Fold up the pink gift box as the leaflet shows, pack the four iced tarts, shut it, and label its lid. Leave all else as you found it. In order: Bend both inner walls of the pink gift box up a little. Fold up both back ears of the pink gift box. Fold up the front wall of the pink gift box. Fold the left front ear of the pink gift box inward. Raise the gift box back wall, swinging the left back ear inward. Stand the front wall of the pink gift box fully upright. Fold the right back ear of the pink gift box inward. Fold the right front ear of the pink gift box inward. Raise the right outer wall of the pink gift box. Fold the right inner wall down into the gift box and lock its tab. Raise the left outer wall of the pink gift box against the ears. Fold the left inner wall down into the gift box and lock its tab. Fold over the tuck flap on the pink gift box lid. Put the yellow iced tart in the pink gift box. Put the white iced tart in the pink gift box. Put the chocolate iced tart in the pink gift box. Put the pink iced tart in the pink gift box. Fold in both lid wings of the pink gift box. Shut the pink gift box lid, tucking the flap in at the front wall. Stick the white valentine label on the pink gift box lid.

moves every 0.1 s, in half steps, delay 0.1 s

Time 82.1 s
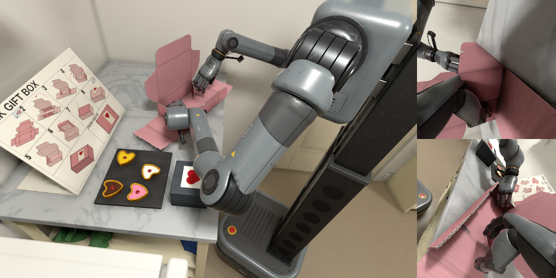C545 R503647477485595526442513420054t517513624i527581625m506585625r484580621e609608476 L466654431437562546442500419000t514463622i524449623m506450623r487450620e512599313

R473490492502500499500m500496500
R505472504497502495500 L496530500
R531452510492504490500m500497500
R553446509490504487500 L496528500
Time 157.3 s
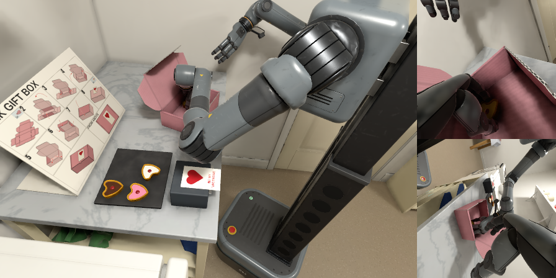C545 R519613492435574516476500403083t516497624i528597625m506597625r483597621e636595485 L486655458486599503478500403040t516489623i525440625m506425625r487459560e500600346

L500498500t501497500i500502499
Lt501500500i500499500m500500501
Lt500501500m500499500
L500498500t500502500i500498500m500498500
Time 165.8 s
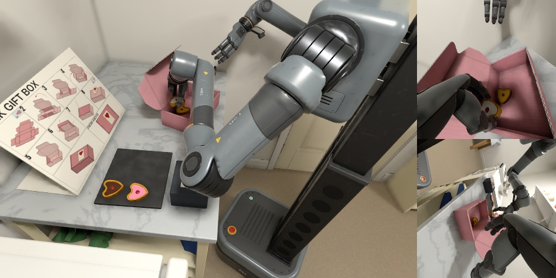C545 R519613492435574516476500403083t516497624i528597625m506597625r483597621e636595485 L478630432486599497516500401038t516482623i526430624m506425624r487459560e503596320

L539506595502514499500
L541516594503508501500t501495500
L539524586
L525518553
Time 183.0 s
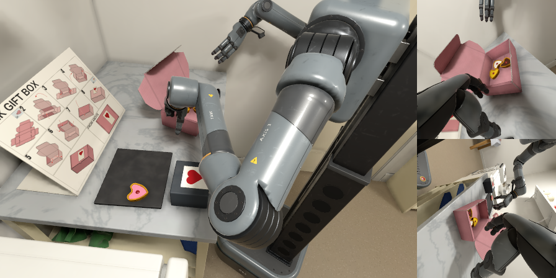C545 R519613492435574516476500403083t516497624i528597625m506597625r483597621e636595485 L477631394487599497521500402071t517497623i528410625m506410624r487460567e518579288

L455500406498478501500
L455498406498478501500
L456500405498478501500
L456500405498476501500
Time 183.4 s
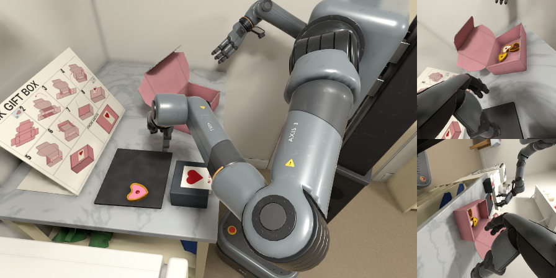C545 R519613492435574516476500403083t516497624i528597625m506597625r483597621e636595485 L467631374487599496537500407071t517497623i528410625m506410624r487460567e528569279

L455500406500474500500
L455500406500470500500
L459500410498466501500
L467500429497466499500
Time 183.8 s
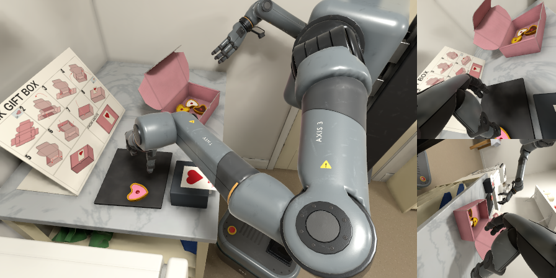C545 R519613492435574516476500403083t516497624i528597625m506597625r483597621e636595485 L458631354488599493554501416071t517497623i528410625m506410624r487460567e537565275

L476506449497466499500
L486534476498478501500
L494560494500490500500
L500546500
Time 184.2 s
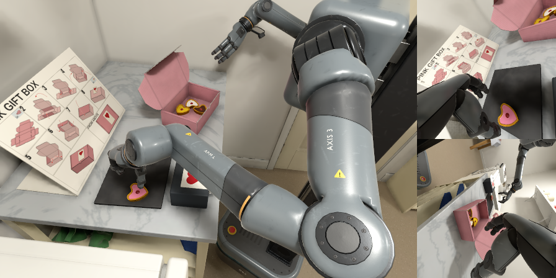C545 R519612492435574516476500403083t516497624i528597625m506597625r483597621e636595485 L452634342491599490571500430071t517497623i528410625m506410624r487460567e543569275

L501516502
hold
hold
L504532503501508502500
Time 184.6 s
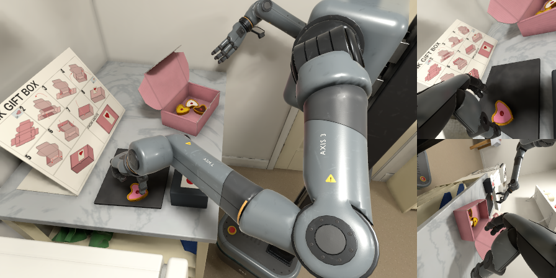C545 R519613492435574516476500403083t516497624i528597625m506597625r483597621e636595485 L452640342491599490572500431071t517497623i528410625m506410624r487460567e543573277

L506564503501514502500
L504566503500510500500
L501550502
L501526502
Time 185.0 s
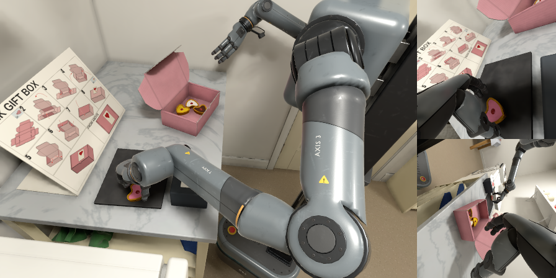C545 R519613492435574516476500403083t516497624i528597625m506597625r483597621e636595485 L453650342490599491568500426071t517497623i528410625m506410624r487460567e542575278

hold
hold
Lt500496500i500502500m500503500
Lt500494500i500504500m500505500
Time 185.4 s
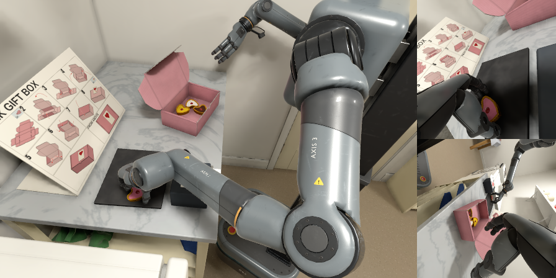C545 R519613492435574516476500403083t516497624i528597625m506597625r483597621e636595485 L453653343490599491568500426071t517497623i528410625m506410624r487460567e542577279

Li500504500m500505500
L500500500t500495500i500504500m500505500
Lt500495500i500504500m500505500
Lt500495500i500505500m500505500
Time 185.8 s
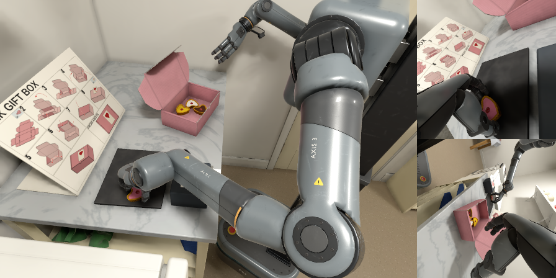C545 R519613492435574516476500403083t516497624i528597625m506597625r483597621e636595485 L453653342490599491568500426059t517491623i527414625m506415625r487460567e542577279

Lt500496500i500505500m500505500
Lt500496500i500505500m500505500
Lt500501500i500505500m500499500
Li500505500m500499500
Lt500497500i500501500m500502500
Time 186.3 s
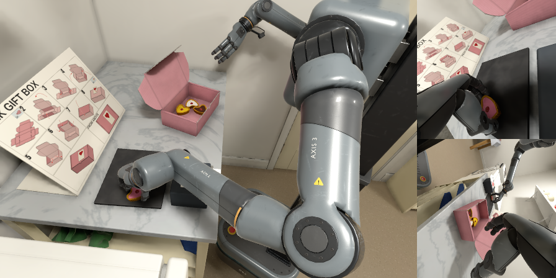C545 R519613492435574516476500403083t516497624i528597625m506597625r483597621e636595485 L453653342490599491568500426052t517488624i527420625m506420625r487460567e542577279

Lt500493500m500504500r500500497
hold
Li500501500r500500497
Li500502500m500504499r500500497
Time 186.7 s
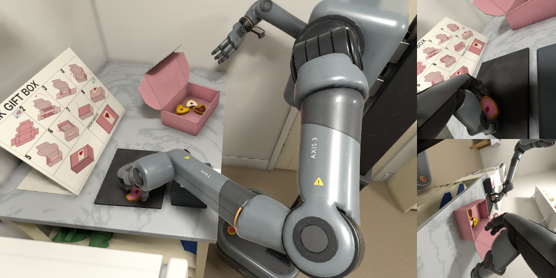C545 R519613492435574516476500403083t516497624i528597625m506597625r483597621e636595485 L453653342490599491568500426050t517487624i526421625m506420625r487459564e542577279

Lr500500497
hold
L500496500500502500500
L502474503500504500500r500499499
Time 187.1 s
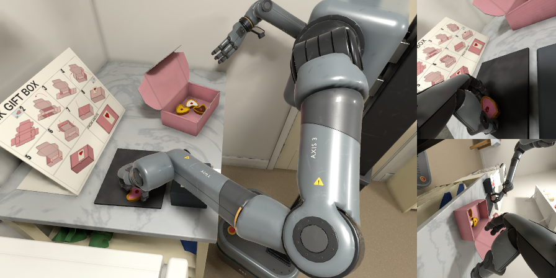C545 R519613492435574516476500403083t516497624i528597625m506597625r483597621e636595485 L453653342490599491568500426049t517487624i526422625m506420625r487460561e542577279

L504446511500508500500
L515430535500514500500
L527428561500520500500
L534440577500524500500t500495500i500502500m500504500
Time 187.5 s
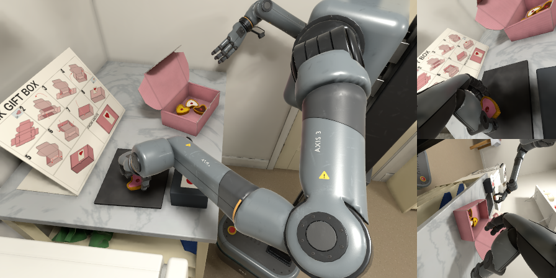C545 R519613492435574516476500403083t516497624i528597625m506597625r483597621e636595485 L455641348489599492561500421049t517486624i526422625m506420625r487459560e540571276

L537454587500528500500
L537470587500532500500
L535482583500536500500
L534490582500538500500
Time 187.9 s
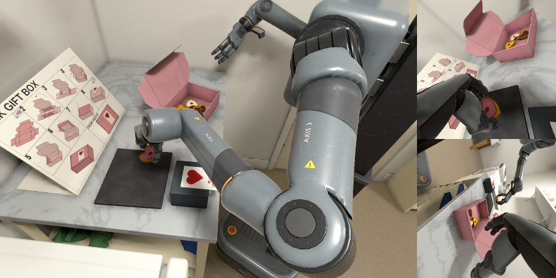C545 R519613492435574516476500403083t516497624i528597625m506597625r483597621e636595485 L463633366487599494542500409047t517486624i526423625m506421625r487459560e533567277

L535492583502540499500
L535492583502538499500
L535492583500538500500e442518535
L535494583500538500500
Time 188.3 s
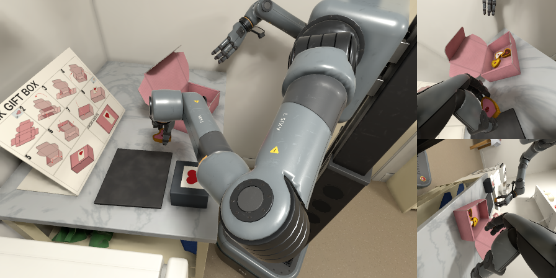C545 R519613492435574516476500403083t516497624i528597625m506597625r483597621e636595485 L471631384486599498515500401047t517485624i526423625m506421625r487459560e519566282

L536494585502538499500t500494499i500502499m500505499
L537496587502540499500
L539498590502538499500
L540500592502530499500
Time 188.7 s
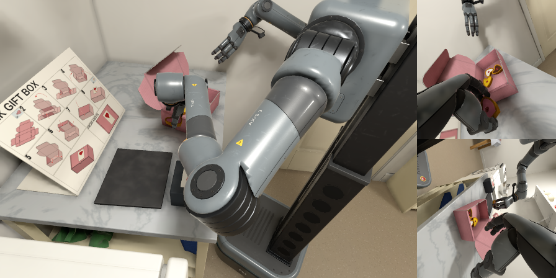C545 R519612492435574516476500403083t516497624i528597625m506597625r483597621e636595485 L479630403486599502486500401046t517485624i526423624m506422625r487459560e507573292

L543504593500522500500
L544516595500512500500
L540524588
L526518554
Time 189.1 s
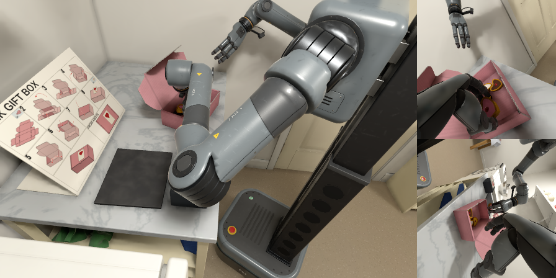C545 R519613492435574516476500403083t516497624i528597625m506597625r483597621e636595485 L488633423487599503472499404045t517485623i526424624m506422625r487459560e499585309

L508506518503500501500
hold
hold
hold
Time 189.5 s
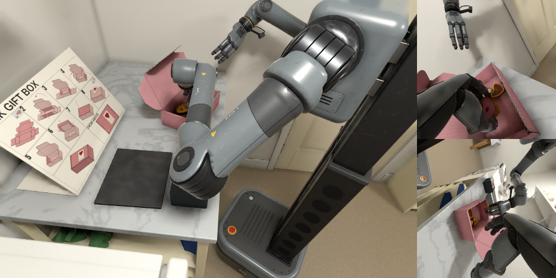C545 R519612492435574516476500403083t516497624i528597625m506597625r483597621e636595485 L490634428487599504472500404045t517484623i526424624m506422625r487459560e499589316

hold
hold
hold
L499500498
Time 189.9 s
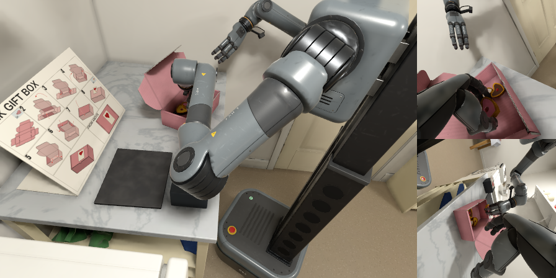C545 R519613492435574516476500403083t516497624i528597625m506597625r483597621e636595485 L490634428487599504472500404045t517484623i526424624m506422625r487459560e499589315

hold
hold
L503540505500494500500
L505578509500488500500
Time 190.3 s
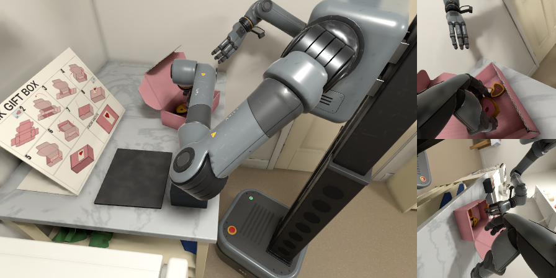C545 R519613492435574516476500403083t516497624i528597625m506597625r483597621e636595485 L489635428486599504473501404045t517484623i526424624m506422625r487459560e499589315

L504584507
L502566503
L500548500
L502532499
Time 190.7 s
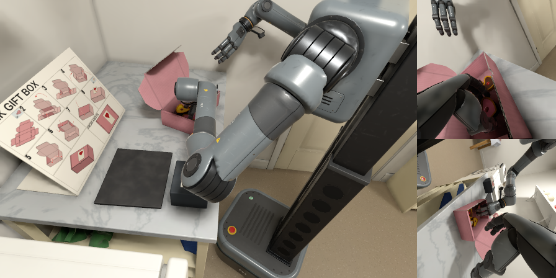C545 R519613492435574516476500403083t516497624i528597625m506597625r483597621e636595485 L490652429487599503477500403045t517484623i526424624m506422625r487459560e504595317

L502516499
hold
hold
hold
R472492495492494490500 Lt500498500m500502499
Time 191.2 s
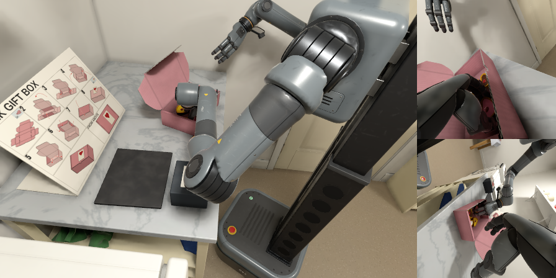C545 R519613492435574516476500403083t516497624i528597625m506597625r483597621e636595485 L490655429486599504477500403045t517484623i526424624m506422625r487459560e505597318

R445484492486486483500 L500498500t500501500i500500501m500501500
R432480492484482479500 Li500499500m500499500
R431482491481482478500 L496494500
R432480490481484478500 L499466498t500501500i500499499m500499500
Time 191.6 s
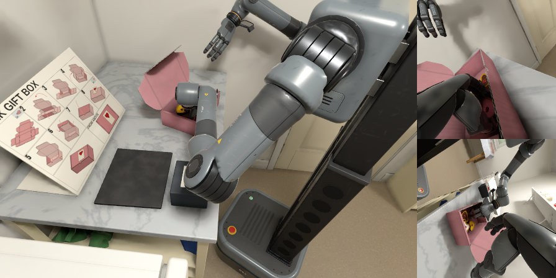C545 R508610490443582502486492401084t516497624i528597625m506597625r483597621e621593492 L490655429486599503477500403047t517486623i526423625m506422625r487459560e505597318

R440480490485486481500 L501436497t500499500
R464486493491490489500 L497414490t500506500i501494500m500494500r500500501
L494404481t500503500i500496501m500497500r500501502e481468478
L491414468502508508500t500508500i501492501m500492500r500501504
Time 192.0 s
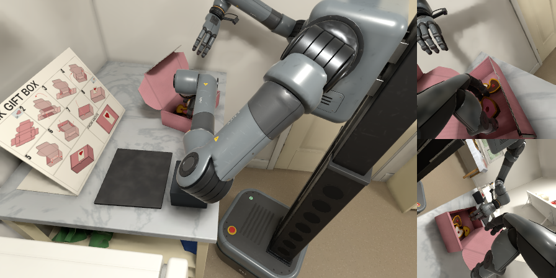C545 R498607488454588489494484401084t516497624i528597625m506597625r483597621e602588497 L489640428486599504477501403052t517488624i527420624m506418625r487459561e502593316

R503500501 L492432456505516518500t500502500i500498500m500499500r500501504
L489450444509522525500t500506500i501493500m500494500r500500504
R499500498 L487462436512524525500t500502500i500498500m500499500
L486468434512524525500t500507500i501492500m500493500
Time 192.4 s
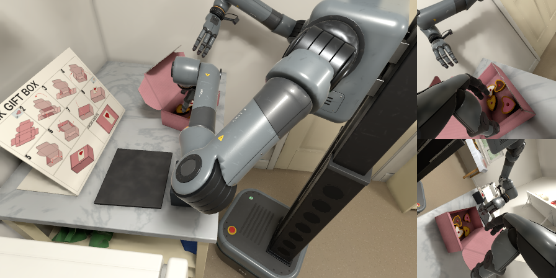C545 R498607488453588489493484401084t516497624i528597625m506597625r483597621e601588497 L487626418473596512465502406063t517493624i527414625m506413625r487460565e501583305

L489470440509524525500t500502500i500498500m500498500r500500501e528426432
L493476458508520518500t500507500i501493500m500493500e547490458
L493480479506514510500e576582488
L489480481504512507500e606646526
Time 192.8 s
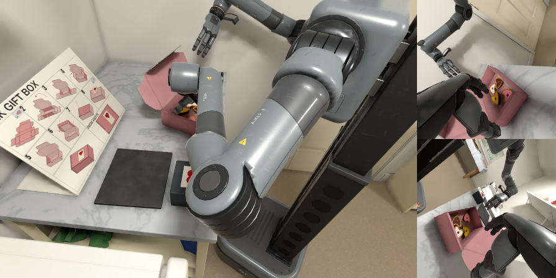C545 R498607488453588489493484401084t516497624i528597625m506597625r483597621e601588497 L484620407462589524450502413074t517499624i528408625m506408625r487460567e508571291

L486482478504512507500t500501500i500499500e614654558
L462478482506514499500t500502500i500498500m500498500e557600565
L431468495508520489500t500501500e469536556
L407460510509524483500t500502500i500498500m500498500e416500554
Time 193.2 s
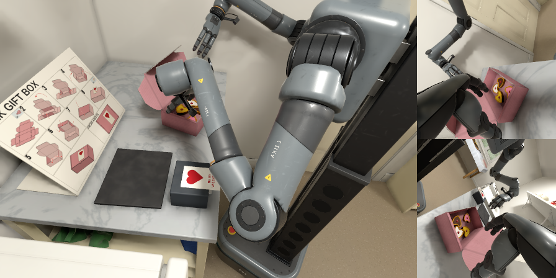C545 R499607488453588489493484401084t516497624i528597625m506597625r483597621e601588497 L479614404464587532441505419081t516502624i528405625m506405625r487460567e527598299

L398462518509524483500e405486560
L427472518506516490500
L473486508503506496500
L501496502
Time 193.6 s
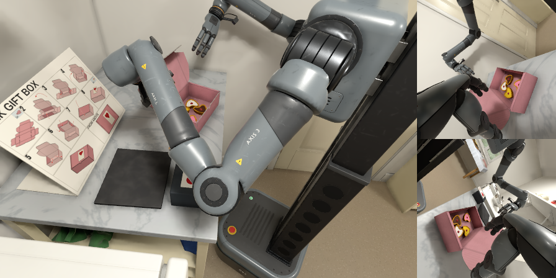C545 R498607488454588489493484401084t516497624i528597625m506597625r483597621e602588497 L461608407478588542431516429084t516504624i528403625m506403625r487460567e510596310

hold
hold
hold
hold
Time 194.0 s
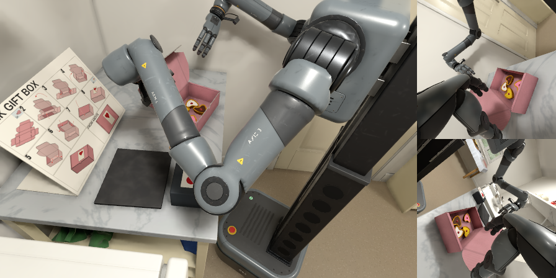C545 R499607488453588489493484401084t516497624i528597625m506597625r483597621e602588497 L462608407477588542431516429084t516504624i528403625m506403625r487460567e509596311

R498500501 L500502500
hold
hold
hold
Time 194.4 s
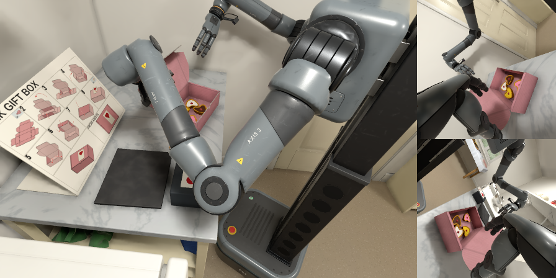C545 R498607488453588489493484401084t516497624i528597625m506597625r483597621e601588497 L462608407477588541431516429084t516504624i528403625m506403625r487460567e509596311

hold
Li500499500
Lt500503500i500496500m500497500r500501508
Lt500506499i501494500m500494500r500495531
Lt501508499i501493499m500491500r498465552
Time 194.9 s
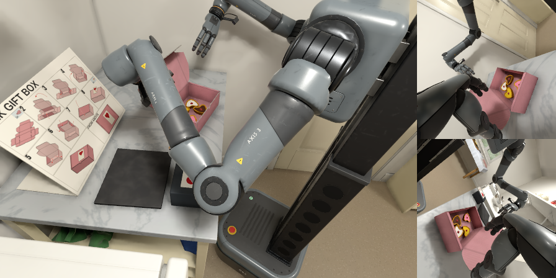C545 R498607488453588489493484401084t516497624i528597625m506597625r483597621e601588497 L462608407477588541431516429085t516504624i528402625m506403625r487460568e509596311

Lt501507499i501495499m500492500r495436545
Lr495439524
Lr497468504
Lr499488498
